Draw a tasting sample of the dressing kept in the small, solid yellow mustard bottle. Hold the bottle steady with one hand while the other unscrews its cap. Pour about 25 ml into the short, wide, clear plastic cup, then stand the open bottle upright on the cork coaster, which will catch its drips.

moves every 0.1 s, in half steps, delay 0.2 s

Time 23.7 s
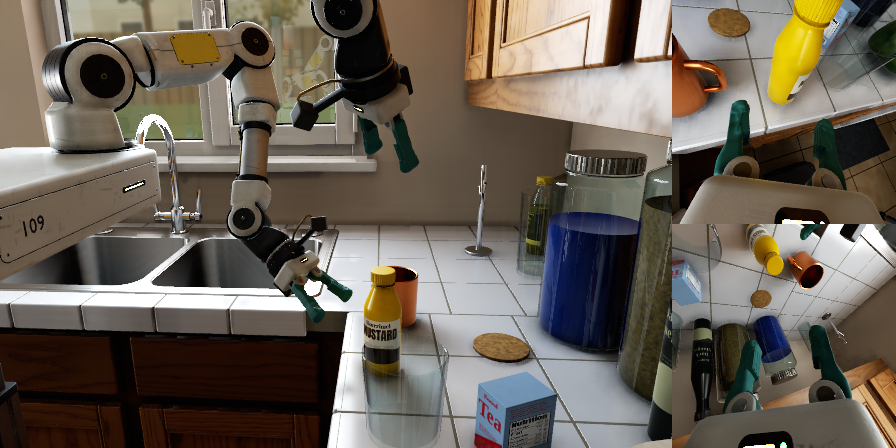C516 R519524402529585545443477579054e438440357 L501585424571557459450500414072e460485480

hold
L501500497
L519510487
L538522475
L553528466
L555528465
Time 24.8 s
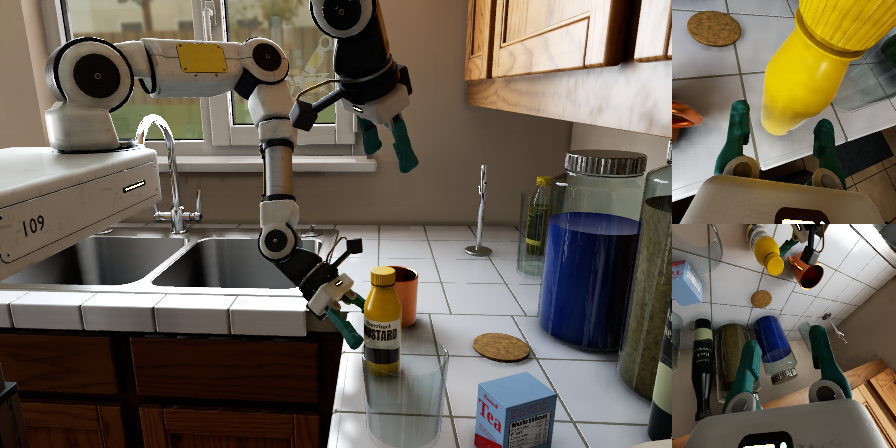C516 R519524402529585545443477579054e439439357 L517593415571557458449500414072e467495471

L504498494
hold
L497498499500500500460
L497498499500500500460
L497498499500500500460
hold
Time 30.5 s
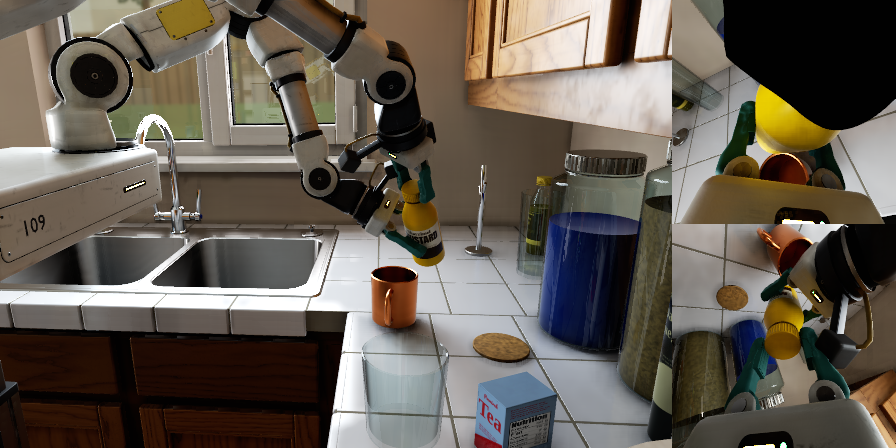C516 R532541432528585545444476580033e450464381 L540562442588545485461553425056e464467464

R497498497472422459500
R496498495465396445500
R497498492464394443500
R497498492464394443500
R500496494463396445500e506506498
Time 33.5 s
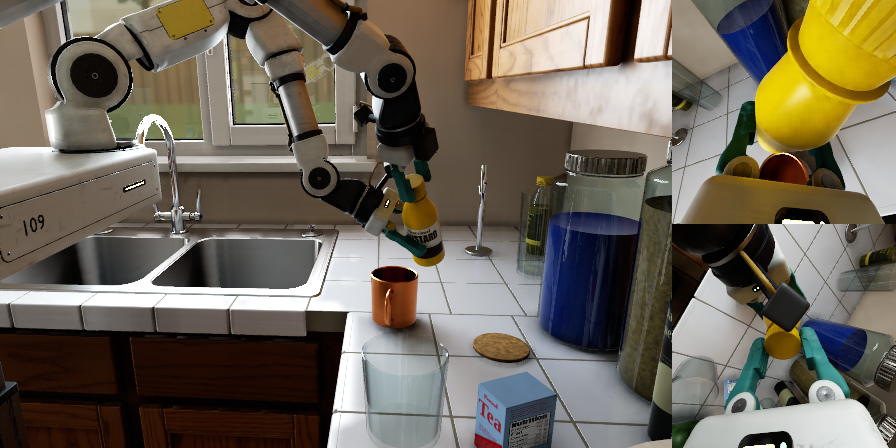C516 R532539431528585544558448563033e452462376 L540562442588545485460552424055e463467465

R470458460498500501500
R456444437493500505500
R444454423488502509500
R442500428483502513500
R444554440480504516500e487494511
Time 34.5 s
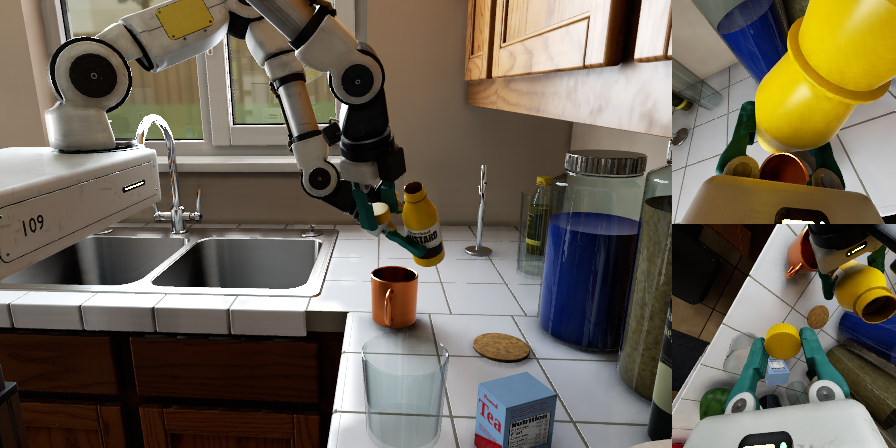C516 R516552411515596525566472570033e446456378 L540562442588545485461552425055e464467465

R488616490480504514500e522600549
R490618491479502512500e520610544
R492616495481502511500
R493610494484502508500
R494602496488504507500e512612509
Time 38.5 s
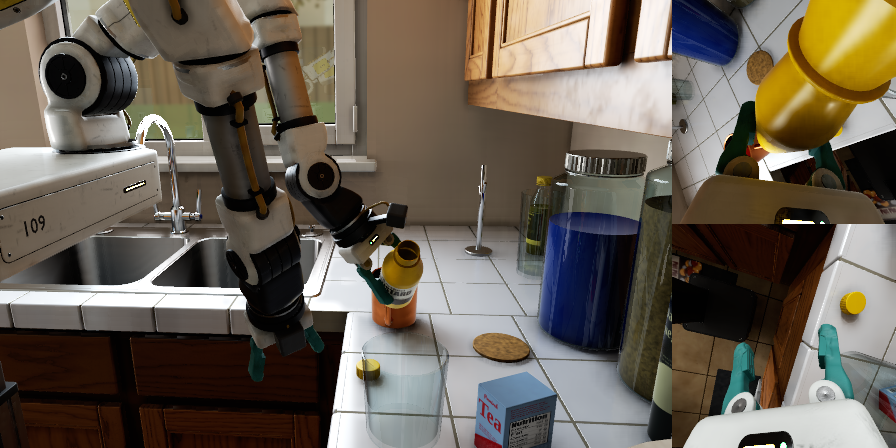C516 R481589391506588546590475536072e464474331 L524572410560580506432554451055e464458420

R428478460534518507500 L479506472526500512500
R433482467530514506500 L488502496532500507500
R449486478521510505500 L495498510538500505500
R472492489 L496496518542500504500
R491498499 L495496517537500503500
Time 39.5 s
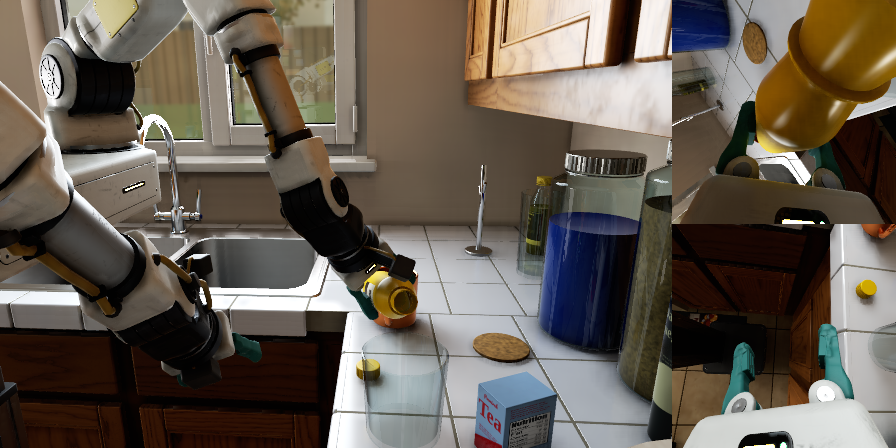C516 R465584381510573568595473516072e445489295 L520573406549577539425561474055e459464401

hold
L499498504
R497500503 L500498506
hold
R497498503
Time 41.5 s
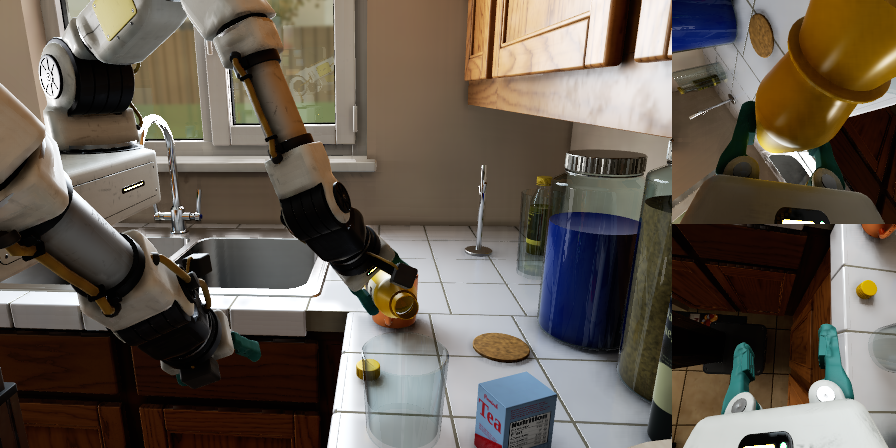C516 R465584381510573568595473516072e446489295 L520571407549571550425564483055e460466400

hold
hold
hold
hold
L497496503503500501500
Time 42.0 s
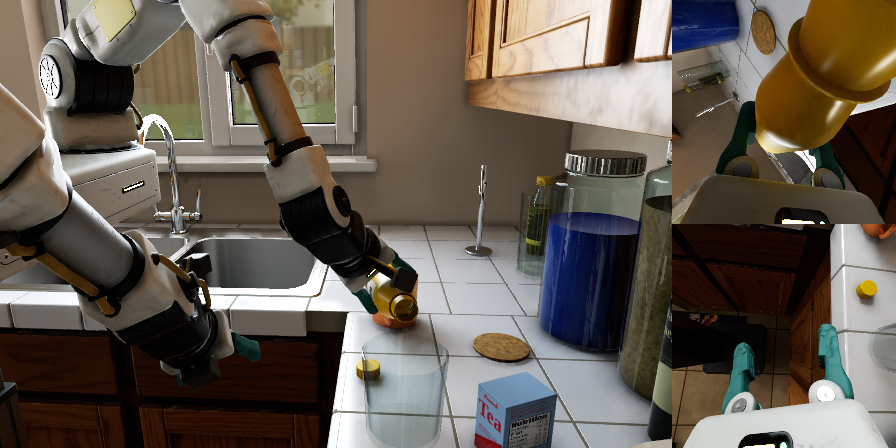C516 R465584381510573568595473516072e446489295 L520571407549570552425564484055e460467399

L497494503504500501500
hold
L498496501502500499500
hold
hold
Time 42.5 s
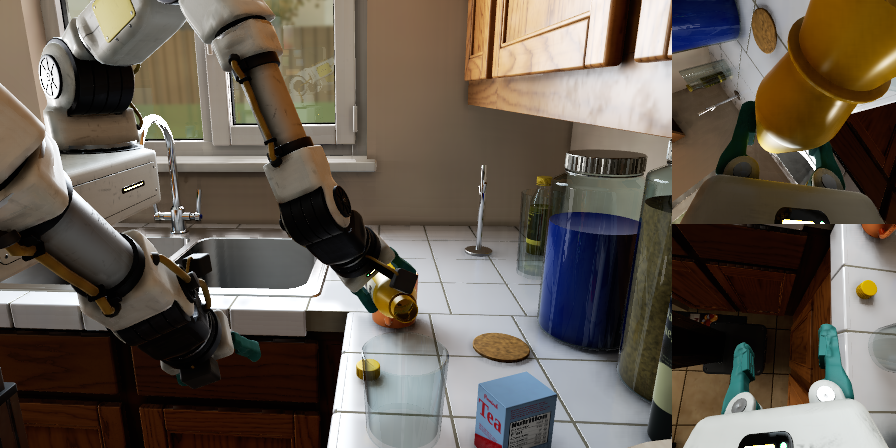C516 R465584381510573568595473516072e446489295 L520571407549569553424564486055e460467399

hold
hold
hold
L497496503502500499500
L497496503504500501500
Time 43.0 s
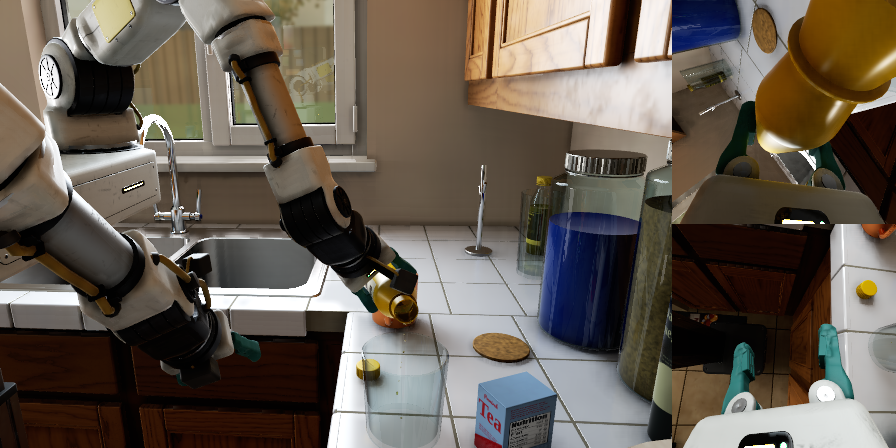C516 R465584381510573568595473516072e446489295 L520571407549569553424564486055e460467399

L499496503504500501500
hold
hold
hold
hold
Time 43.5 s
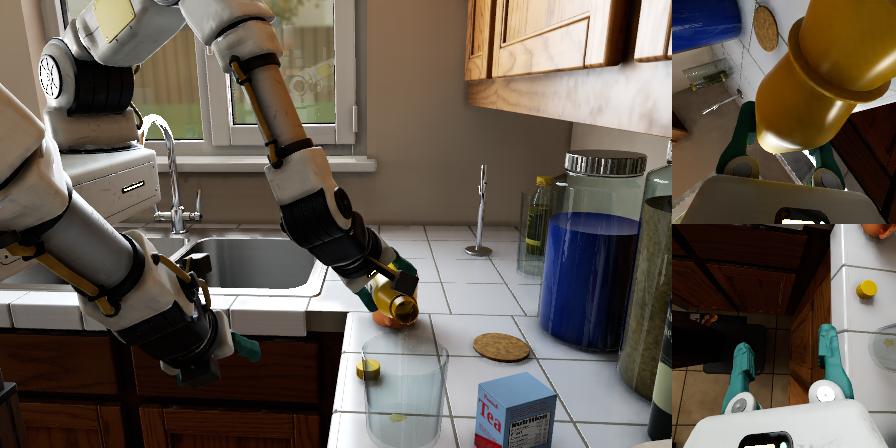C516 R465584381510573568595473516072e446489295 L521570407548568555424564487055e460468399

hold
hold
L496496501502500499500
L496496501504500499500
hold
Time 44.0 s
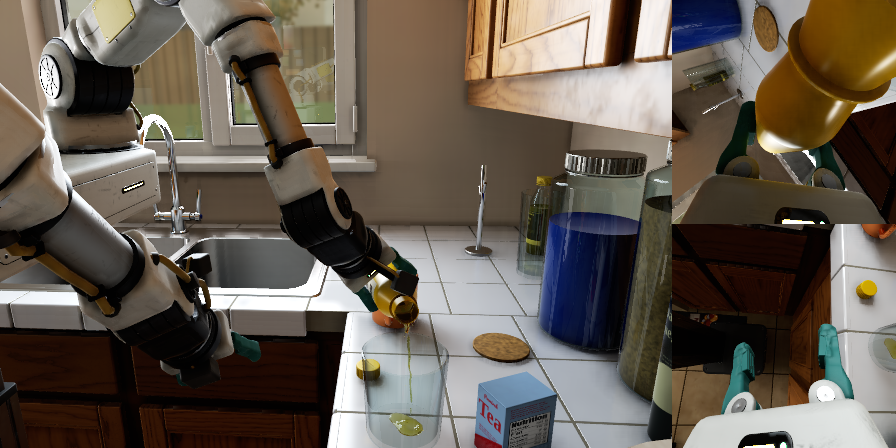C516 R465584381510573568595473516072e446489295 L520570407549568555424564488055e460468399

hold
hold
hold
hold
hold
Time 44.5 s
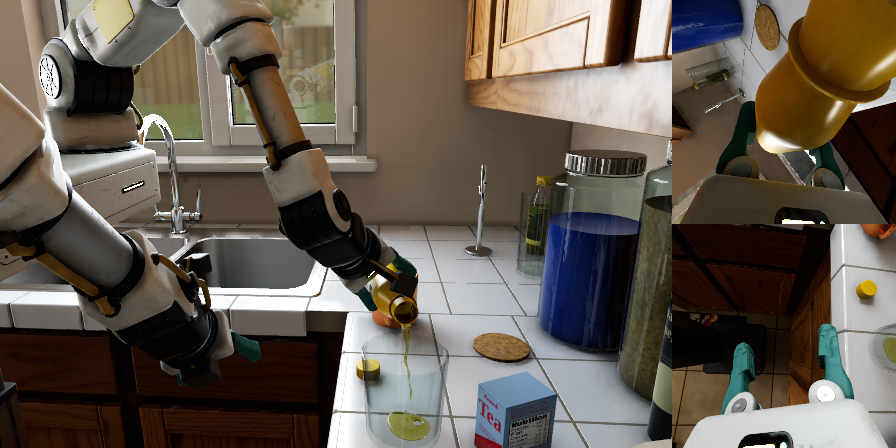C516 R465584381510573568595473516072e446489295 L520570407549567556425565488055e459468398

hold
hold
hold
hold
hold
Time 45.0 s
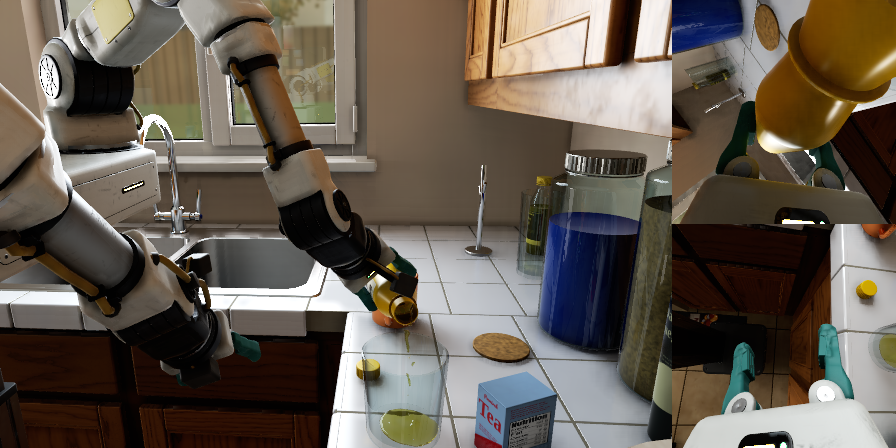C516 R465584381510573568595473516072e446489295 L520570407549567556425565489055e459468398

hold
hold
hold
hold
hold
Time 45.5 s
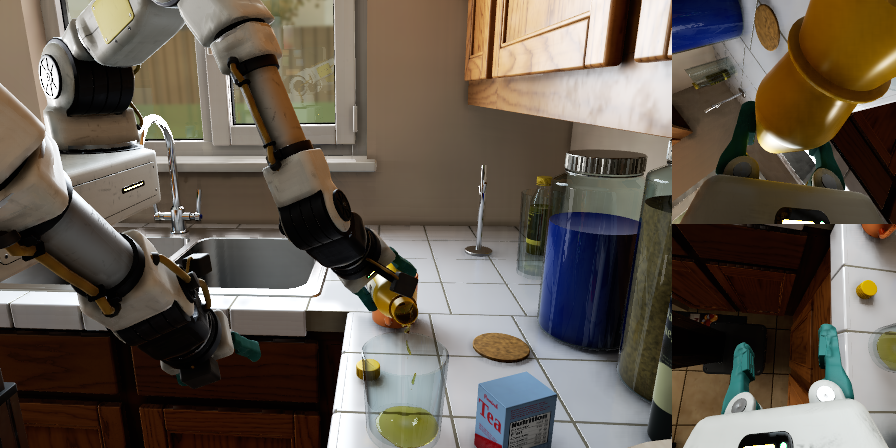C516 R465584381510573568595473516072e446489295 L520570407549567556425565488055e459468398

hold
L499496503503500501500
hold
L498496501503500501500
hold
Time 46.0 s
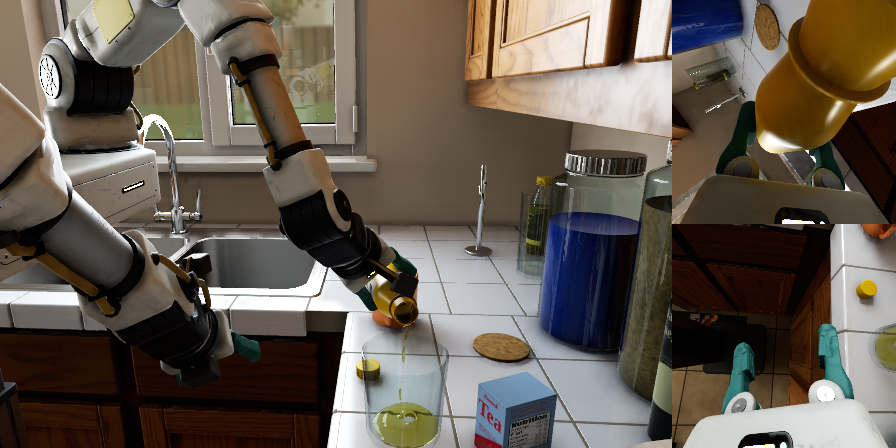C516 R465584381510573568595473516072e446489295 L521570407548567557424564489055e460468398

hold
L497498503
hold
hold
hold
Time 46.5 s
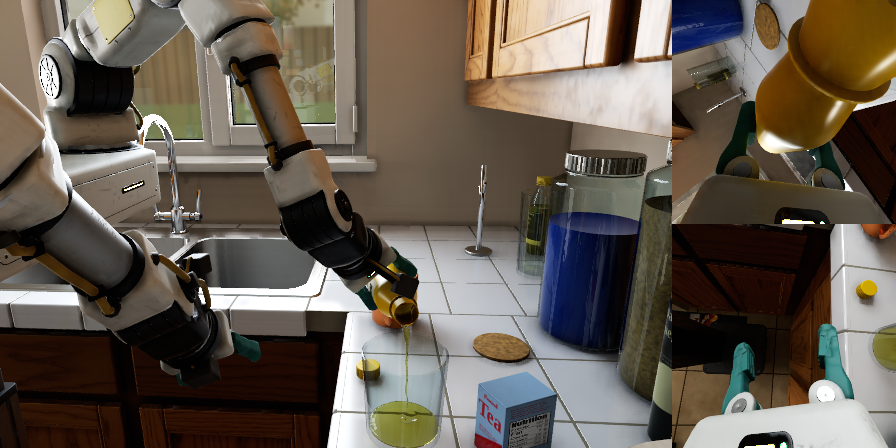C516 R465584381510573568595473516072e446489295 L520570407548566557424564490055e460468398

hold
L498498501497500499500
L498506501484500497500
L496514501469500496500
L498516501461500497500
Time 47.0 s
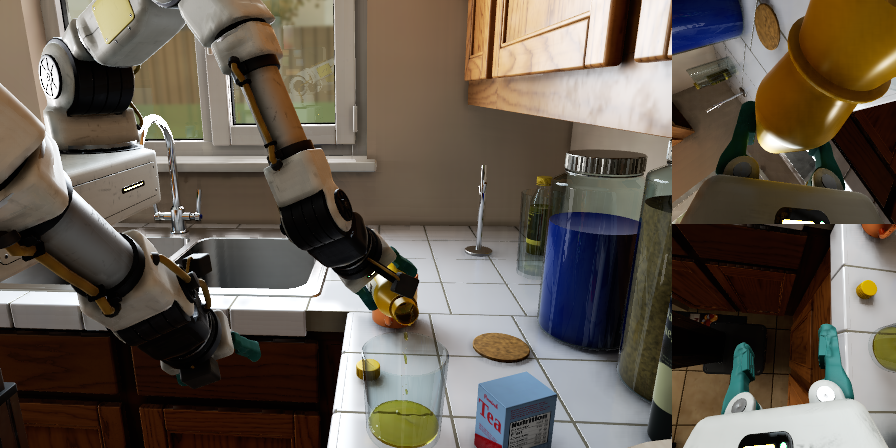C516 R465584381510573568595473516072e446489295 L521570407549568555425564487055e460468399

L497512497459500498500
L498508494458500496500e495480510
L497506492460500495500
L498502494474500499500
hold
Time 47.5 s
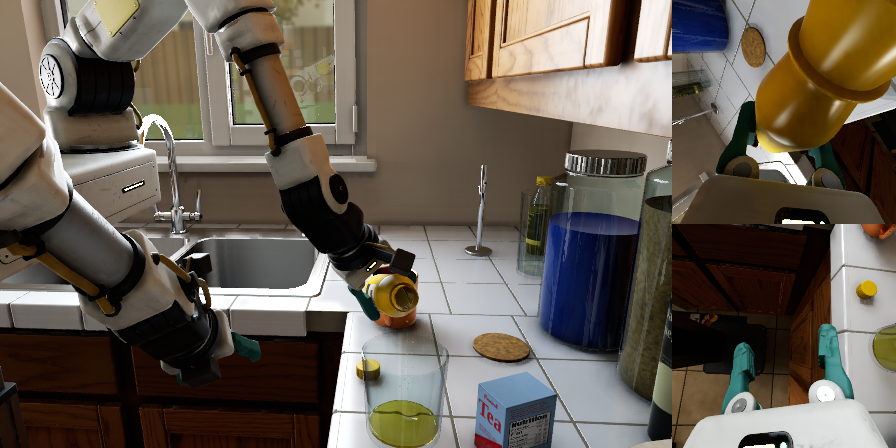C516 R465584381510573568595473516072e446489295 L521574406551581529427559466055e459462402

hold
hold
hold
hold
hold
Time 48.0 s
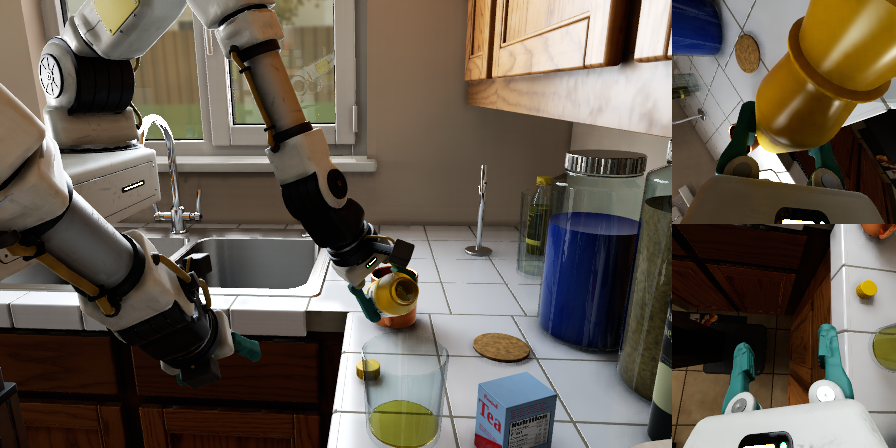C516 R465584381510573568595473516072e446489295 L521574405551582525426557463055e459462402

hold
hold
hold
L501498504499500496500
L524500513488496490500
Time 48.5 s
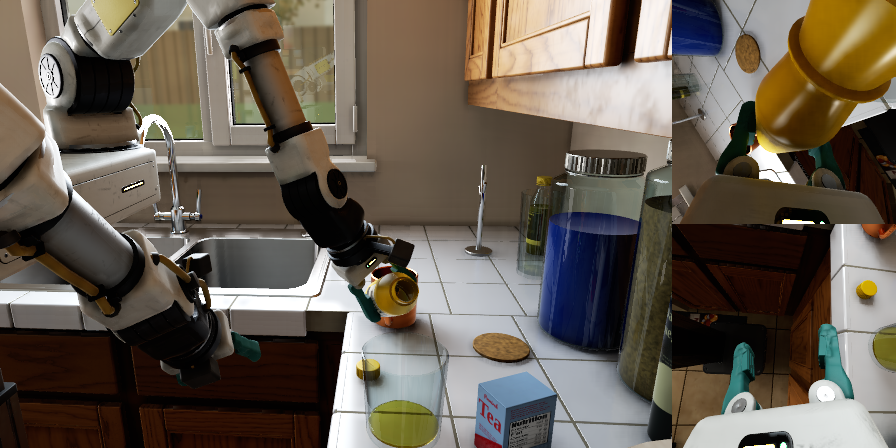C516 R465584381510573568595473516072e446489295 L521574405551582525426557463055e459462402

L549502524477490483500
L565504532466484478500
L568504535463482473500
L566504529458480473500
L563502526457480471500
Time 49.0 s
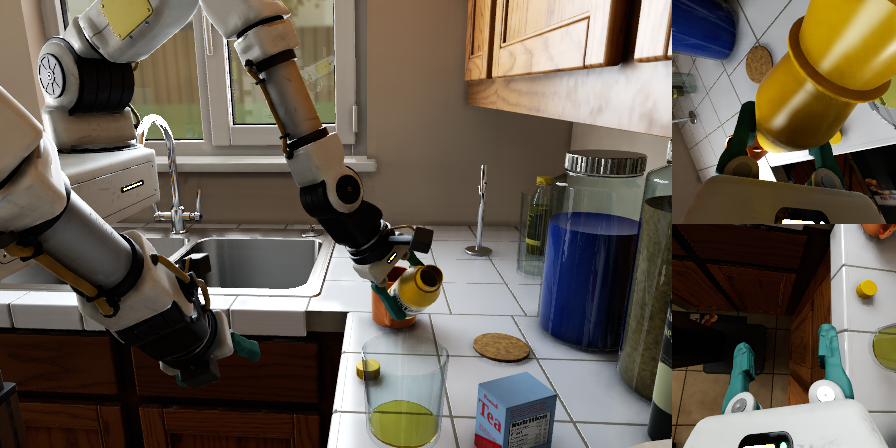C516 R465584381510573568595473515072e446489295 L533575410560578515439558446055e465465410

L558500525456478473500
L556500526457476475500
L556500526456474480500
L558504525456472480500
L559504527457472482500
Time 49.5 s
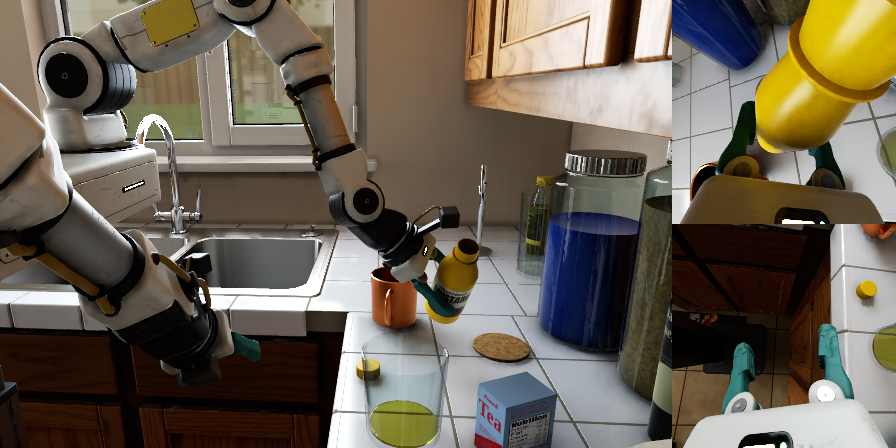C516 R464584381510573568595473516072e445489294 L548576416574567503464543417055e474473431

L559506527456470484500
L562510530457470488500
L563516532458470490500
L557528528465476492500
L544538522473482495500
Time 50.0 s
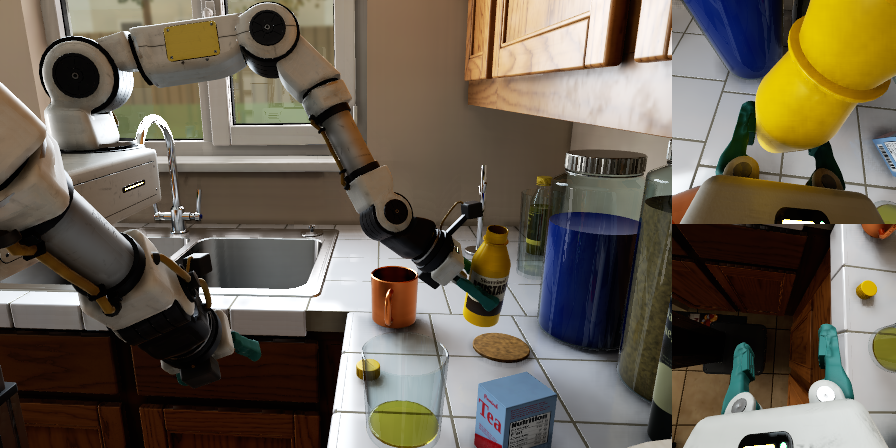C516 R465584381510573567595473516072e445489294 L564579423581559500491513401055e477488443

L523546515484490497500
L505546507
L496538501
L496528499
L496514499
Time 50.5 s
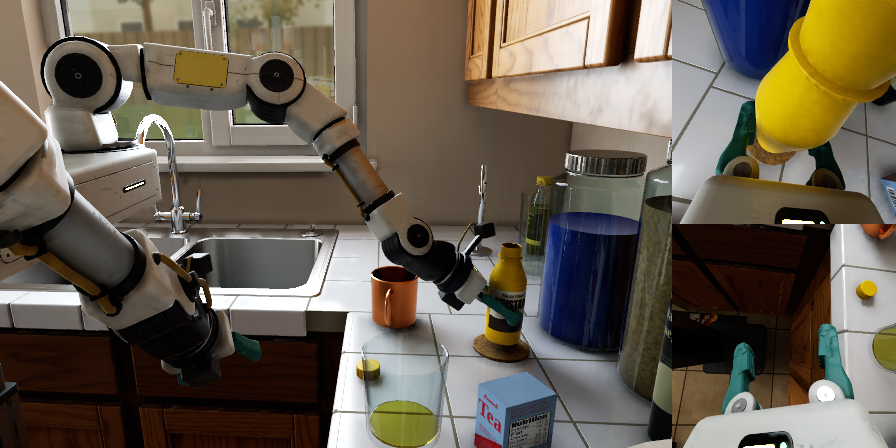C516 R465584382510573567595473516072e445489294 L571590427582557500499500400055e477503444

L496504499
hold
hold
L498498501500500500500
hold
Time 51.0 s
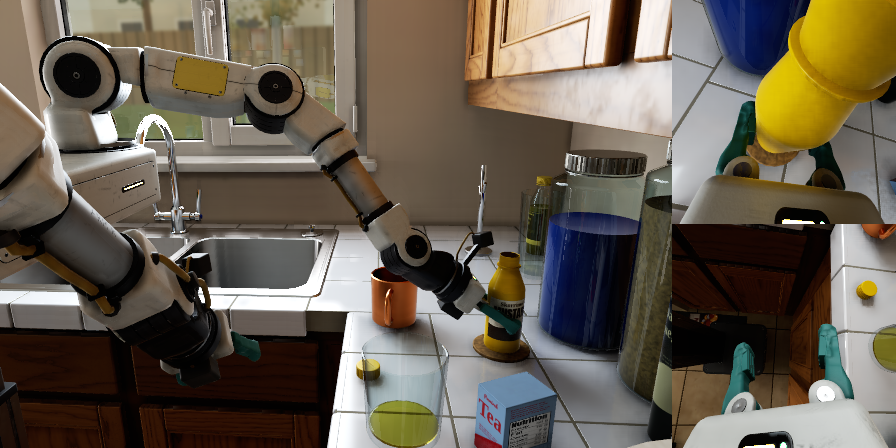C516 R464584381510573568595473516072e446489295 L570592427583556500500500400055e476505444

hold
hold
hold
hold
hold
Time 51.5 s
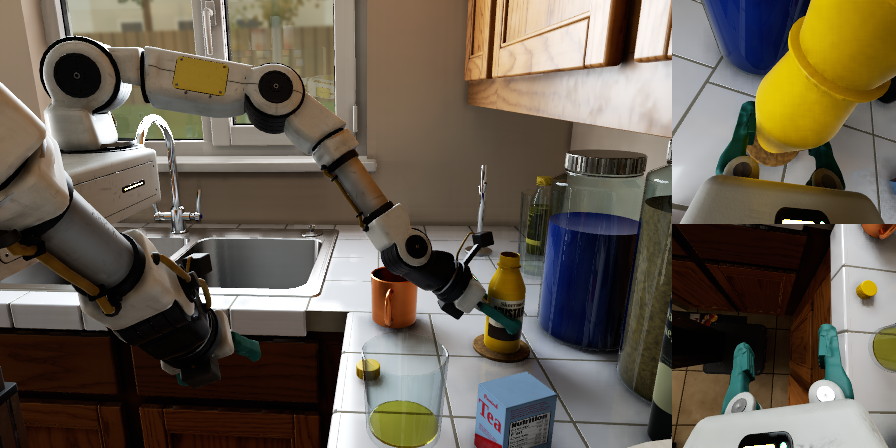C516 R465584381510573568595473516072e446489295 L570592427583556500500500400055e476505444

hold
L498498501500500500517
hold
hold
hold
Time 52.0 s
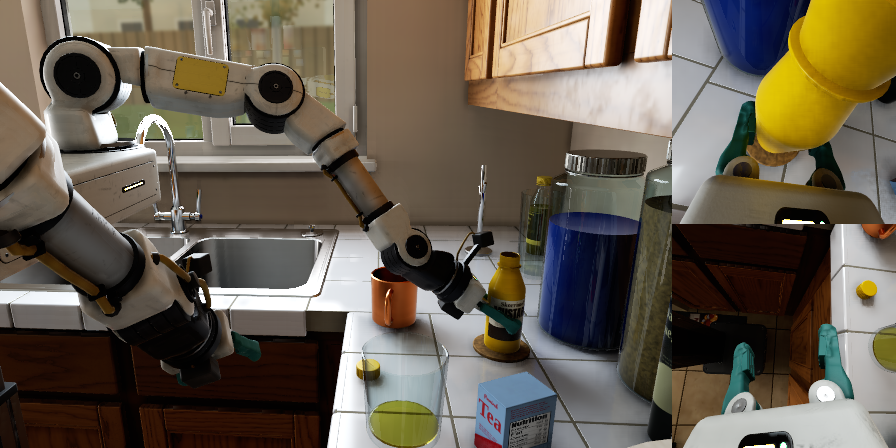C516 R464584381510573568595473516072e446489295 L571592427583556500500500400055e476505444

hold
hold
L492496501
L475486501
L455472499
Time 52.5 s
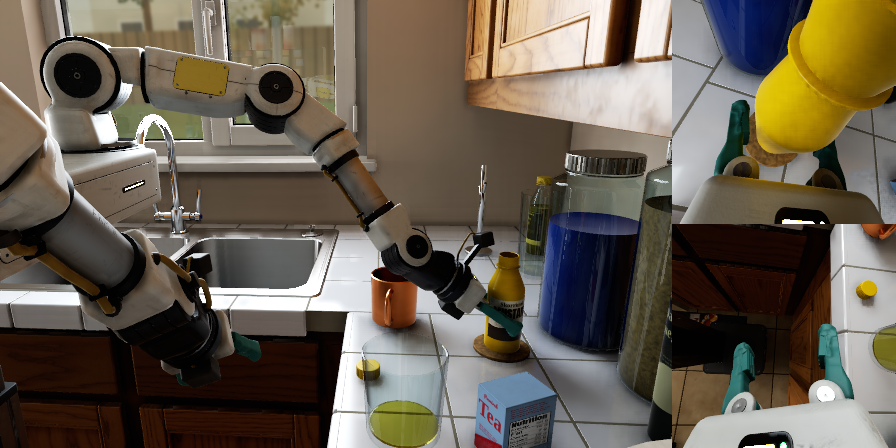C516 R465584381510573568595473516072e446489295 L570592427583556500500500400072e476505444

L441452500
L437434502
L439420501
L441412500
L444408499
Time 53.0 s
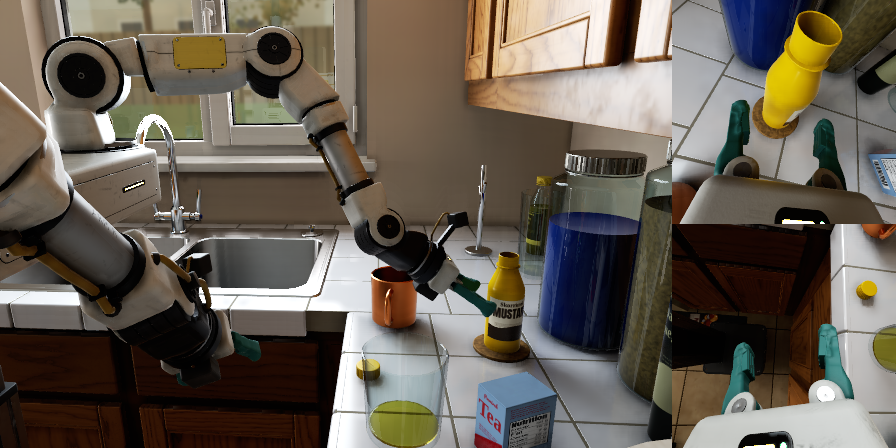C516 R464584382510573568595473516072e446489295 L557580427583556500500500400072e475487451

L449412501501498502500e468412512
L455418499
L461430499
L477456500
hold
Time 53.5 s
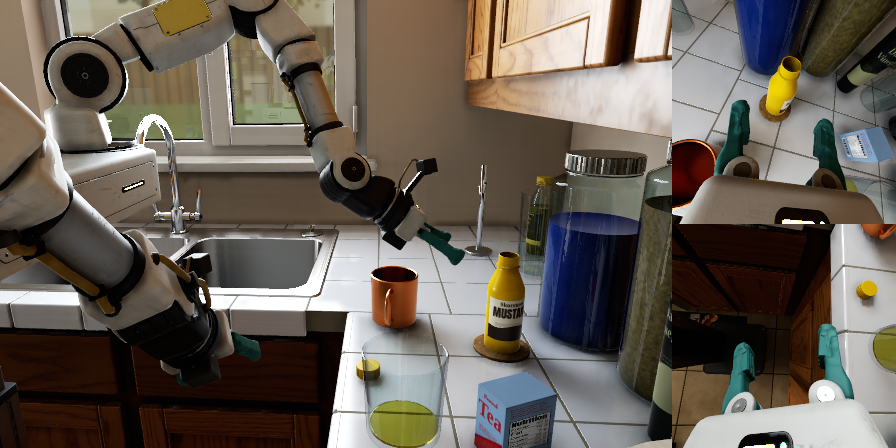C516 R464584382510573568595473516072e446489295 L545559426582557500500501400072e467465453

hold
hold
hold
hold
hold
